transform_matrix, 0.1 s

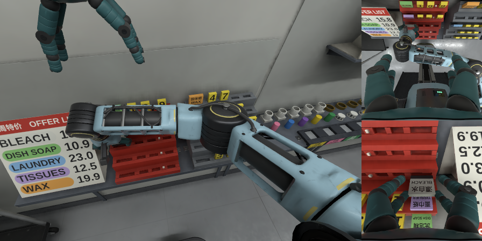R 489 148 977, 39 -1 -92, 0 100 -1, 63, tips 18 -39 131, 19 39 131, -19 35 131, -19 -35 131. L 418 70 1319, 0 0 -100, 0 -100 0, 112, tips 19 66 131, 19 -66 131, -19 -66 131, -19 66 131. Base. Head -11 49. Camera 131 -14 1450, 65 -13 -75, -20 -98 0
right matrix: -0.922 0.002 0.388 0.489 -0.001 1.000 -0.007 0.148 -0.388 -0.007 -0.922 0.977; gripper: 0.063; thumb: 0.018 -0.039 0.131; index: 0.019 0.039 0.131; middle: -0.019 0.035 0.131; ring: -0.019 -0.035 0.131
left matrix: 1.000 0.002 0.000 0.418 0.002 -1.000 -0.001 0.070 0.000 0.001 -1.000 1.319; gripper: 0.112; thumb: 0.019 0.066 0.131; index: 0.019 -0.066 0.131; middle: -0.019 -0.066 0.131; ring: -0.019 0.066 0.131
base: 0.000 0.000 0.000
head: -0.201 0.849

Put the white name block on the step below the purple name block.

right matrix: -0.920 -0.002 0.392 0.491 -0.001 1.000 0.002 0.147 -0.392 0.001 -0.920 0.969; gripper: 0.062; thumb: 0.018 -0.040 0.132; index: 0.019 0.040 0.131; middle: -0.019 0.020 0.129; ring: -0.019 -0.020 0.129
head: -0.200 0.847
